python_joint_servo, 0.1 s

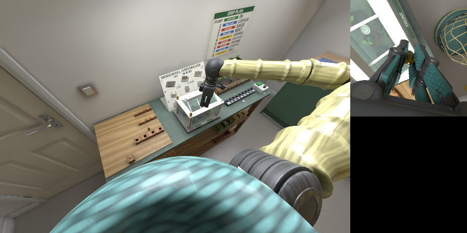R joints 134 83 40 132 -90 -82 -2, 506 -411 1120, 0 1 -100, -75 66 1, 13. Torso joints 826. Base. Head -25 53. Camera 117 -33 1666, 54 -25 -80, -42 -91 0
arm.servo_j([2.342, 1.442, 0.702, 2.301, -1.564, -1.429, -0.038])
arm.gripper.move(0.013)
torso.move(0.826)
base.move(0.000, 0.000, 0.000)
head.move(-0.436, 0.926)

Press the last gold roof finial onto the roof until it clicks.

arm.servo_j([2.379, 1.528, 0.697, 2.224, -1.587, -1.502, -0.172])
arm.gripper.move(0.000)
head.move(-0.433, 0.925)
